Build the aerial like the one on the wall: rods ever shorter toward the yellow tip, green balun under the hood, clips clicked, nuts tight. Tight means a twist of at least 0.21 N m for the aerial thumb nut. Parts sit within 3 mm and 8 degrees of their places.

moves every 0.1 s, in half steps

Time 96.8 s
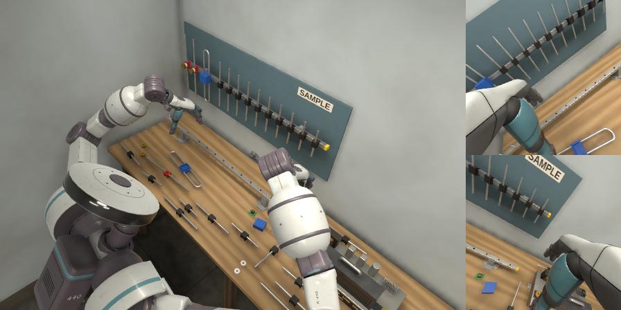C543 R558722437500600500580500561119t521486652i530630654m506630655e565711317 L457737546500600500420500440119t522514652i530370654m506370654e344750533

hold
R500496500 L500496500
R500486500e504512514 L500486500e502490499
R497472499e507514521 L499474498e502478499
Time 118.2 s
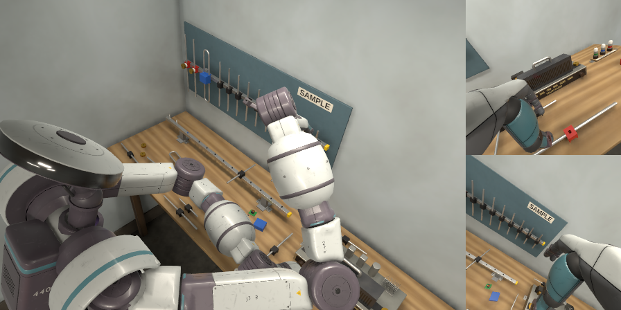C543 R550677445500600499572500569119t521486652i530630654m506630655e565690341 L564782376517598489422506437027t522475653i522410654m509446593e468734461

L518528434500484500500e523538416
L512532460500490500500e502552438
L504524483e493540468
L500510496
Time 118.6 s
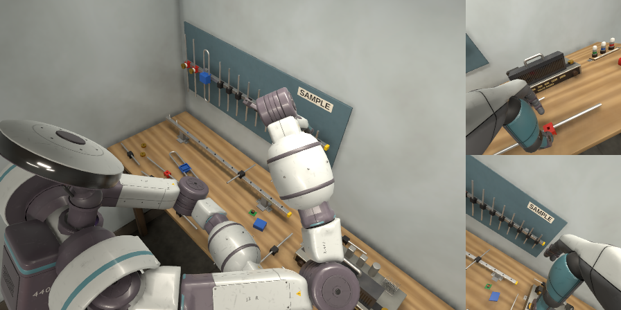C543 R550677445500600500572500569119t521486652i530630654m506630655e565691341 L567788366517598490427505431027t522475653i522410654m509446593e471742447

hold
hold
L502524499500498500500t500499500
L504544498t500496500i500504500
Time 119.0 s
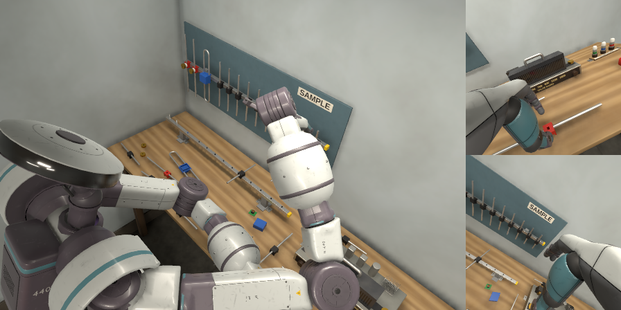C543 R550677445500600500572500569119t521486652i530630654m506630655e565690341 L567790366518598490428506431027t522475653i522410654m509446593e470743447

L502546499t500495500
L501534502497500499500i500504500e487526495
L499520503t500496500i501504500e488524497
Li501504500
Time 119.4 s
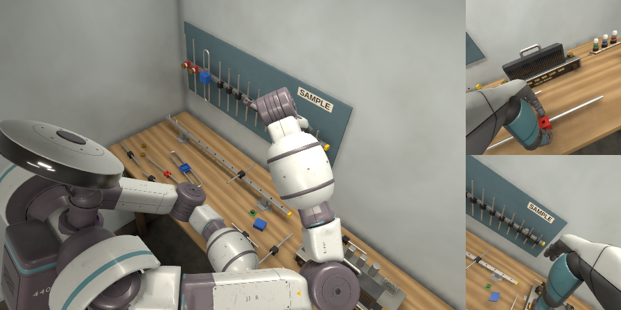C543 R550677445500600500572500569119t521486652i530630654m506630655e565691341 L567797366518598489428505431019t522469653i523415655m509446593e468749446

Lt499497500i500504500
Lt500496500i500504500
Lt500496500i500504500
Lt500496500i500504500
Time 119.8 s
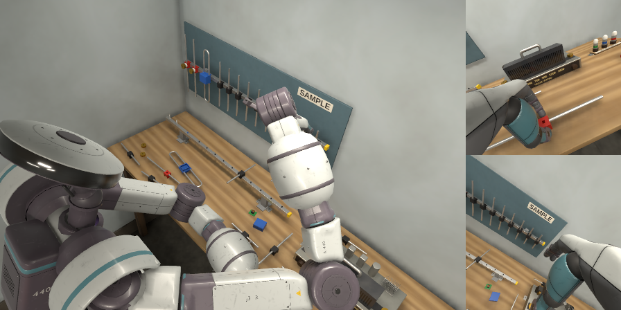C543 R550677445500600500572500569119t521486652i530630654m506630655e565691341 L567797366518598489428505431012t522465653i523420655m509446593e467749445

Lt500496500i501504500
Lt500496500i501504500
Lt500496499i500504499
Lt501488496i502512496m500500497
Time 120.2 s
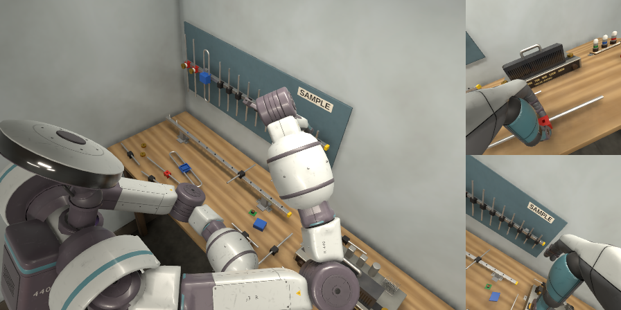C543 R550677445500600500572500569119t521486652i530630654m506630655e565691341 L567797366518598489428505431009t522463653i524422655m509446593e467749445

Lt502480493i503520493m500501496
Lt502478493i503521493m500500496
L500496500i503521493m500500496
L501476502m500500496
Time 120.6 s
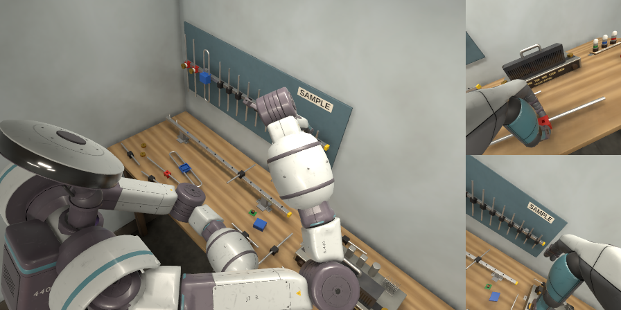C543 R550677445500600500572500569119t521486652i530630654m506630655e565691341 L567797366518598489428505431007t521462653i524423654m509446588e467749445

L496456510500498500500m500500496
L480456539501494502500t503478493m500500496e491486536
L460468571501490502500e474492561
L448478598500488500500m500500496e455500580
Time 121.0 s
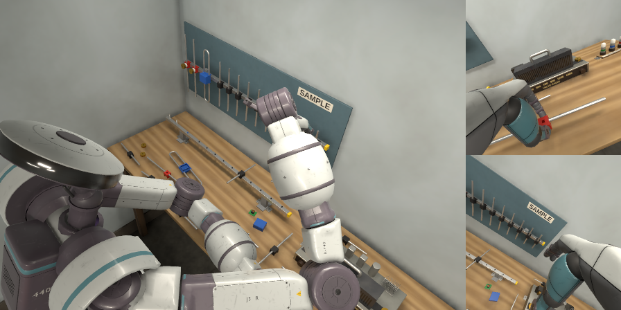C543 R550677445500600500572500569119t521486652i530630654m506630655e565690341 L564790371518598489430505429007t521462653i524424654m509446583e465747453

L439484608500486500500e445504586
L439488613500484500500e440504584
L438488611501482502500t504478493m500499498e438504580
L438490611501480502500e436502575
